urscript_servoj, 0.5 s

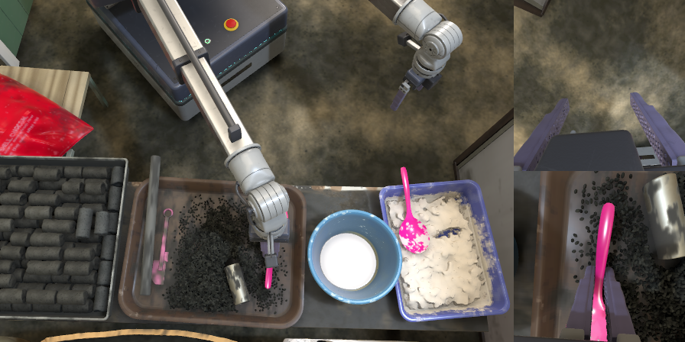R joints 12 196 196 -4 -77 -148, 874 -363 19, 20 -12 -97, -68 -73 -5, 11. L joints 0 156 188 0 -90 0, 794 169 13, 0 0 -100, 0 -100 0, 80. Torso joints 212. Camera 989 -497 1063, -26 21 -94, 64 77 0
servoj([0.2088, 0.196, 0.196, -0.0766, -1.3490, -2.5905]) # right
rq_move(219) # right
servoj([-0.0007, 0.156, 0.188, -0.0005, -1.5715, 0.0009]) # left
rq_move(0) # left
set_torso([0.212])

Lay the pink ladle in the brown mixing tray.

servoj([0.2083, 0.196, 0.196, -0.0765, -1.3503, -2.5900]) # right
rq_move(172) # right
